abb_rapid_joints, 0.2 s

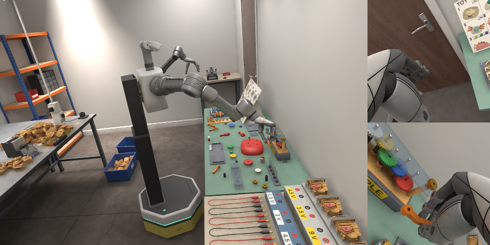R joints 62 96 -102 102 32 -41 78, 550 -680 138, -11 -32 -94, 93 -37 2, 6, tips 16 37 134, 26 59 135, 7 59 135, -11 46 61. L joints 15 74 18 133 73 -97 40, 498 452 378, 0 0 -100, -100 0 0, 104, tips 9 10 133, 25 -112 135, 7 -113 135, -11 -113 131. Torso joints 764. Base. Camera -144 -1706 807, 20 90 -38, 95 -27 -15
T_ROB_R: MoveAbsJ [62.0,96.2,-102.3,102.2,32.4,-41.3,77.9], vmax, fine, tool0;
T_ROB_R: g_MoveTo 5.6;
T_ROB_R: Set_thumb [16.3,37.0,133.9];
T_ROB_R: Set_index [25.9,59.1,135.5];
T_ROB_R: Set_middle [7.2,58.6,135.3];
T_ROB_R: Set_ring [-10.7,45.8,60.5];
T_ROB_L: MoveAbsJ [14.7,73.9,17.9,132.6,73.4,-97.0,39.8], vmax, fine, tool0;
T_ROB_L: g_MoveTo 103.7;
T_ROB_L: Set_thumb [8.8,9.9,133.1];
T_ROB_L: Set_index [24.9,-112.5,134.8];
T_ROB_L: Set_middle [6.5,-112.6,135.3];
T_ROB_L: Set_ring [-11.4,-113.2,131.3];
Set_torso [764.1];
Set_base [0.0,0.0,0.0];

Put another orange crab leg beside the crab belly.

T_ROB_R: MoveAbsJ [61.1,97.6,-100.5,116.0,27.4,-52.1,83.4], vmax, fine, tool0;
T_ROB_R: g_MoveTo 0.0;
T_ROB_R: Set_thumb [17.4,53.5,128.7];
T_ROB_R: Set_index [23.9,50.5,132.2];
T_ROB_R: Set_middle [5.8,50.8,131.3];
T_ROB_R: Set_ring [-10.6,45.8,60.4];
T_ROB_L: MoveAbsJ [14.7,73.9,17.8,132.5,73.4,-96.9,39.7], vmax, fine, tool0;
